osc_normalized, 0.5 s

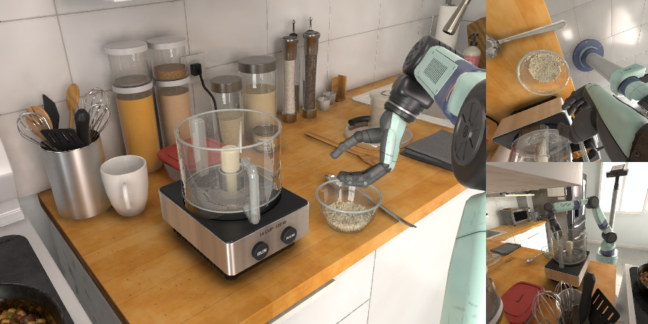R 458 -352 175, 69 58 -42, -51 -2 -86, 26, tips 14 26 124, 22 67 126, 3 67 125, -12 67 121, -27 69 109. Camera -14 236 555, 72 -54 -45, -62 -79 -4

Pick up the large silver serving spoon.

[0.013, -0.352, -0.141, -0.370, 0.090, 0.407, 0.48, 0.006, 0.008, 0.008, 0.000, 0.000, 0.000, 0.006, -0.002, -0.002, 0.000, 0.000, 0.000, 0.000, 0.000, 0.000]
